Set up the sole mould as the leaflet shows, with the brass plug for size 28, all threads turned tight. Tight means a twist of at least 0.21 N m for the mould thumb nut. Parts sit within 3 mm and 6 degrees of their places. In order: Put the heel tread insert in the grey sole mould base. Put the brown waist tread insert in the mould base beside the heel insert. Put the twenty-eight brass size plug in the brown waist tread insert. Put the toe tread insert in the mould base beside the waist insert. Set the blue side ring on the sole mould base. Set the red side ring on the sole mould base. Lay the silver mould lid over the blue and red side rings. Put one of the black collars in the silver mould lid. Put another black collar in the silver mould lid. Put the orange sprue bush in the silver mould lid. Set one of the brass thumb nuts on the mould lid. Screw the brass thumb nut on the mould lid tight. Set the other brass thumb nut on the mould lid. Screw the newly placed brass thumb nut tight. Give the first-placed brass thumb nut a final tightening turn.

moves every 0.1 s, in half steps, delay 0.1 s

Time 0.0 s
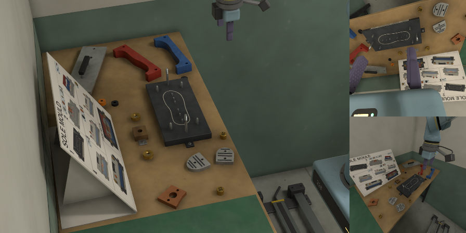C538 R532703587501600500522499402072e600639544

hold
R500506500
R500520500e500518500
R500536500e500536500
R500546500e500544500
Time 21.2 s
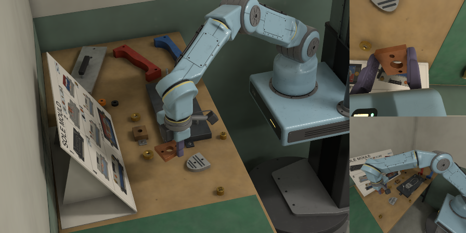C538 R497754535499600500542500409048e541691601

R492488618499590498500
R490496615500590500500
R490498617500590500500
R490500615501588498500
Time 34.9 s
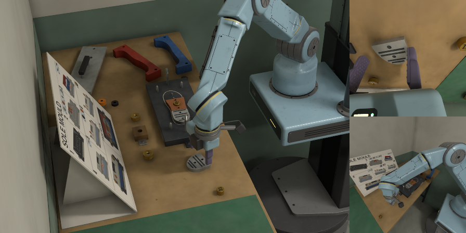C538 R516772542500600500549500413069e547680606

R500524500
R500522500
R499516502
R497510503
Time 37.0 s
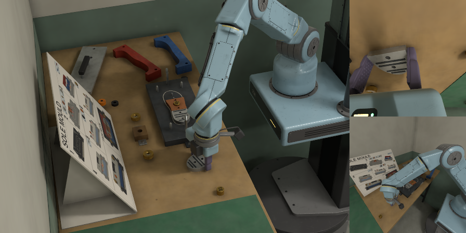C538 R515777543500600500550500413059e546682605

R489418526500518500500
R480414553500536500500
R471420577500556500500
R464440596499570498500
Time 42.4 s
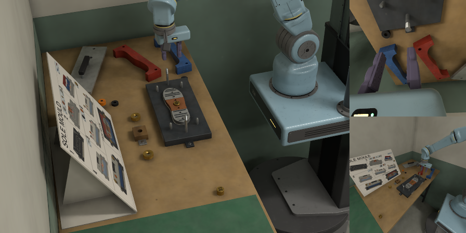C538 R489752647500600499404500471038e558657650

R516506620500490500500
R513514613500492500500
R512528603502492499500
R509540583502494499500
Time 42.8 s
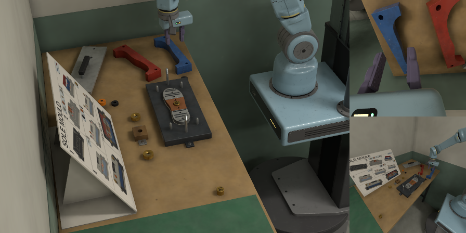C538 R492754673500600499406500465038e559656659

R506548557500496500500
R503550534
R502542515
R501528504502500501500
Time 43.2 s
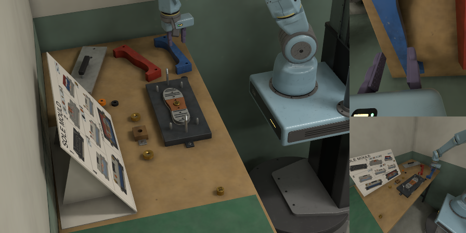C538 R493764684500600499407500462038e552659664

R500512500
hold
R500500500
hold
R500504500
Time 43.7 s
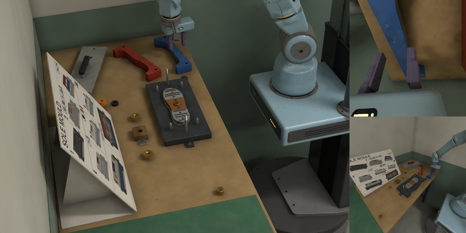C538 R493767684500600500407500462038e550660664

R499512498
R499522496
R501526498
R502524501
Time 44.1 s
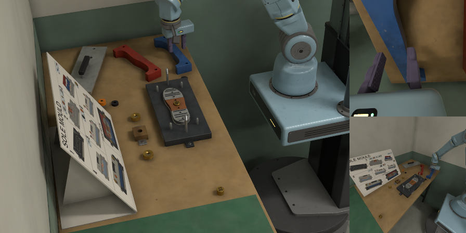C538 R493770684500600500407500462038e548661664

R504518501
R504512501
R504506501
hold
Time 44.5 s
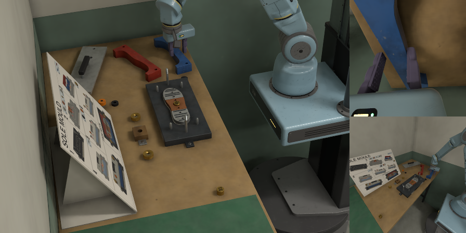C538 R494774684500600500407500462038e546662665

hold
R502500501500498500462
hold
hold
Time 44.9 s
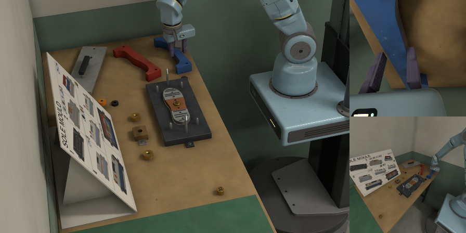C538 R494774684500600500408500461032e546662665

hold
hold
hold
R500482500
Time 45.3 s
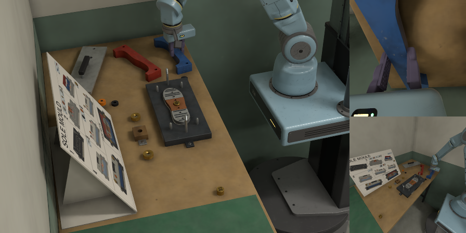C538 R494774684500600500408500461027e546662665

R500462500
R502436494500502500500
R502414486
R503400466
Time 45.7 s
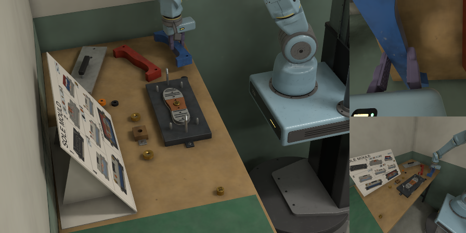C538 R494764683500600500407500462027e551659664

R506400448500502500500
R508414423500506500500
R511432406500506500500
R512452392500506500500
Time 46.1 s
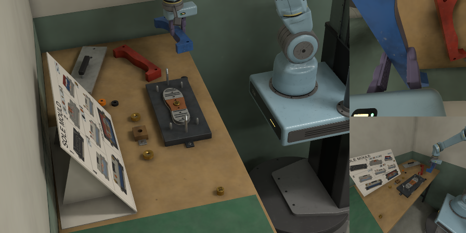C538 R496745670500600500406500465027e565654660

R513468388500506500500
R512482383500506500500
R512492383500506500500
R512500383500506500500
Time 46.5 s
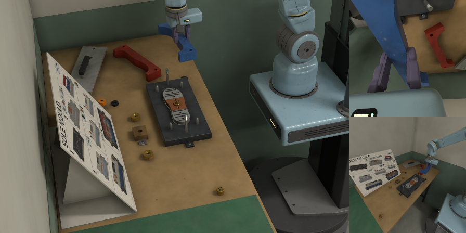C538 R499739645500600500405500470027e572652655

R513506381498506499500
R514518386498506499500
R512532392500506500500
R510548409500506500500
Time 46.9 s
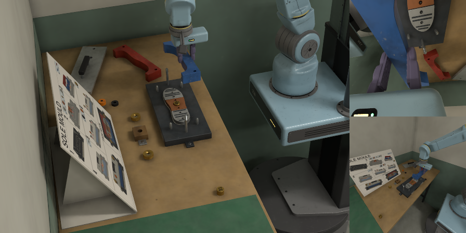C538 R502742620500600500403500475027e570653649

R508560432500504500500
R504562460500502500500
R501556480
R500544494
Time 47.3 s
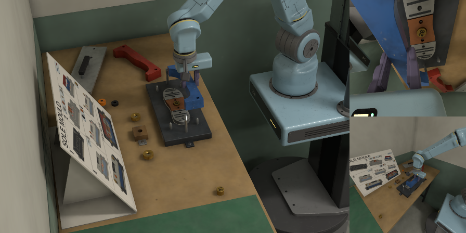C538 R503756607500600500402500478027e563657640

R501530498
R499514502
R499502502
hold
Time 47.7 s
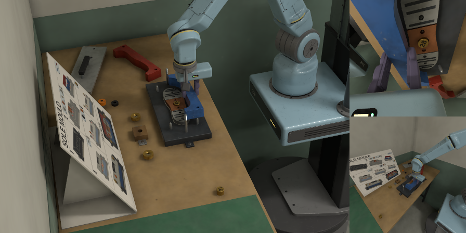C538 R503762606500600500402500478027e559659637

hold
hold
R502500501502504501500
R502502501504508501500
R502506501
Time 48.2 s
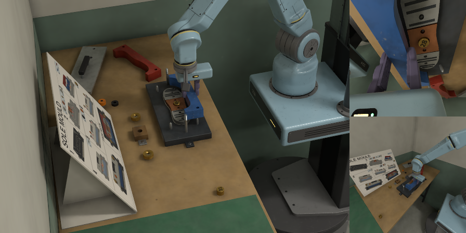C538 R504762606500600501402500480027e559659637

R502508501
R502508501
R502508501
R502508501
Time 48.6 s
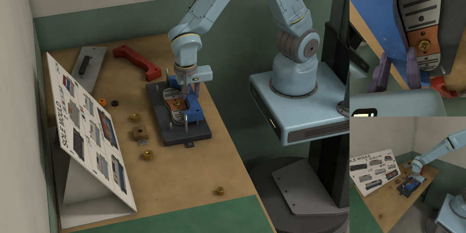C538 R503764606499600501402500481027e559660636

R502508501
R502508501
R502506501
R502506499
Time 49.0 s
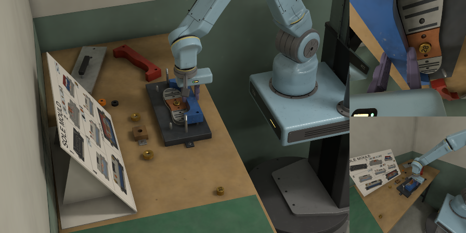C538 R503766606499600501402500481027e558660635

R502508499
R502510501
R502508501500500500500
hold
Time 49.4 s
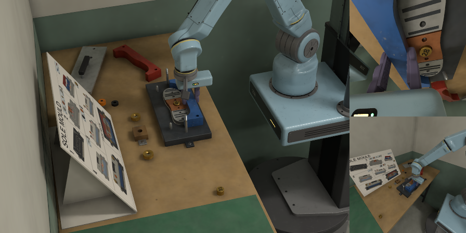C538 R503768606499600502402500481027e557661634

R502504501
hold
hold
R500496500
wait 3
R500502500500500500511
R502504501
R502506501
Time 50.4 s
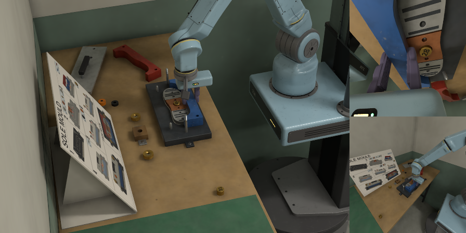C538 R503768606499600502402499481028e556661634

hold
hold
R498502499
R496494499
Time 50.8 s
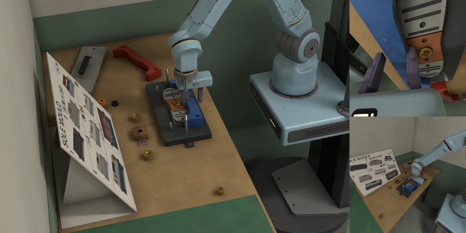C538 R503769606499600502402499482038e556661634

R498476499
R497456505
R489440518500496500500
R475438541500492500503
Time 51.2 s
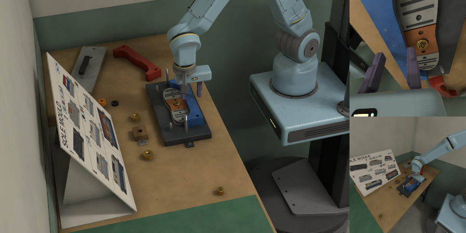C538 R502762607499600502402500481038e558660635

R458452572500488500500
R444474593500484500500
R438490601501482498500
R436498601500480500500
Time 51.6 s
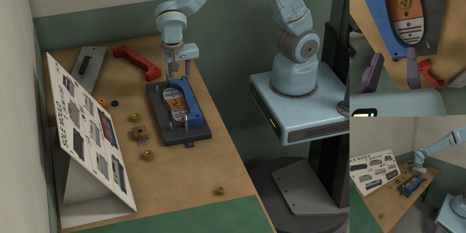C538 R492753623499600501404500471041e559658643

R438500600500482500500
R437500603500482500500
R437500603500480500500
R438502601500480500500
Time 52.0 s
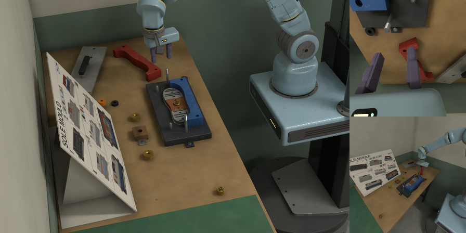C538 R478753645500600500409500457041e551660650

R438504601500482500500
R441510598500482500500
R447522589500484500500
R456534571502488501500
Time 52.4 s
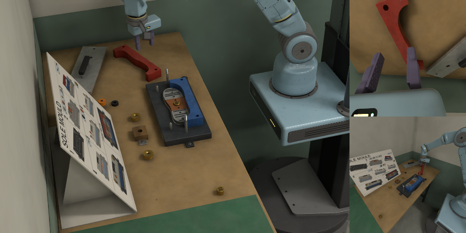C538 R465755667500600500416500445041e540666659

R469544548502490501500
R482546530
R492540516500498500500
R497526503
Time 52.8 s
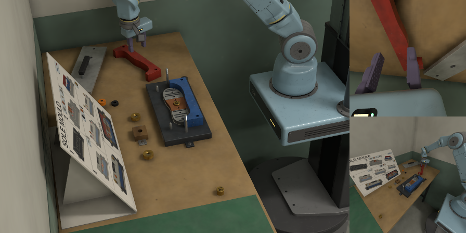C538 R459764677500600500420500440041e530673665

R498512499
hold
hold
R500512500
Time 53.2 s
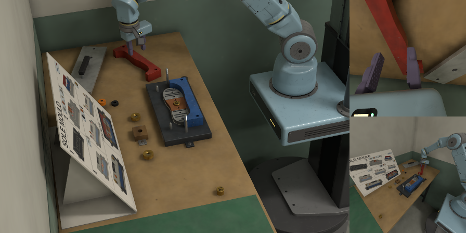C538 R459767677500600500420500440041e529674665

R500522500
R500528500
R500526500
R501522502
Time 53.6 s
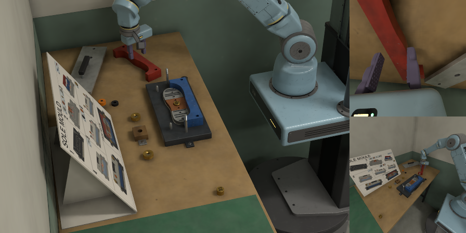C538 R459771677500600500420500440041e527676666

R503514503
R503506503
R501502502
R502502501
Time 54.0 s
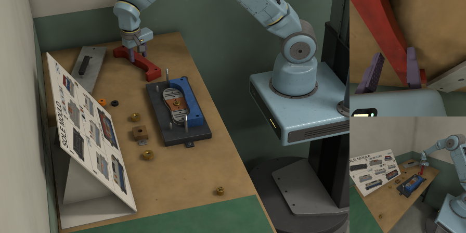C538 R459774678500600500420500440041e526677666

R502500501500500500460
hold
hold
hold
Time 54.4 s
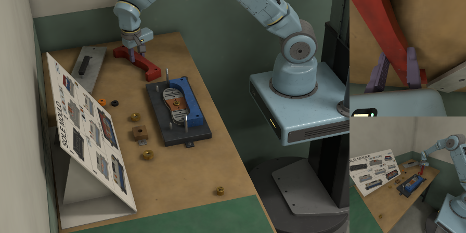C538 R459774678500600500420500440029e526677666

hold
hold
R500480500
R501458498500498500500
